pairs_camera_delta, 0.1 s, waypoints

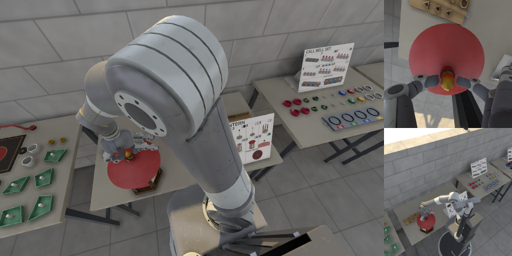R -279 120 695, 2 57 82, 88 -40 26, 36, tips 0 -31 158, 30 121 161, 0 28 160, -30 119 162. Base. Camera 1680, 0 -58 -81

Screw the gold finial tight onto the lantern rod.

position x=+0 y=+0 z=+0 rotation rx=-0.3 ry=-24.7 rz=-34.6 thumb thumb_x=+0 thumb_y=+0 thumb_z=+0 index index_x=+0 index_y=+5 index_z=-5 middle middle_x=+0 middle_y=+1 middle_z=+0 ring ring_x=+0 ring_y=+5 ring_z=-4 | base forward=+0 left=+0 turn_left=+0.1
